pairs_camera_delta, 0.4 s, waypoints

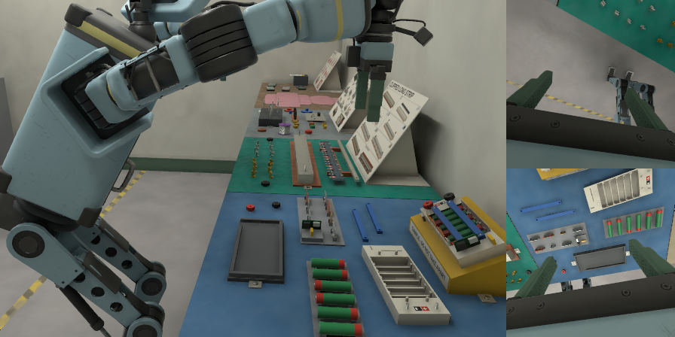R 213 -113 804, -2 95 32, -5 32 -95, 110. L -116 -343 1577, -2 95 32, 16 32 -93, 110. Base. Camera 1257, 2 -95 -32

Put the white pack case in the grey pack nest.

R: position x=+17 y=+10 z=-30 rotation rx=-0.6 ry=+22.4 rz=+7.5 grip=-8 | base forward=+0 left=+0 turn_left=+0.0
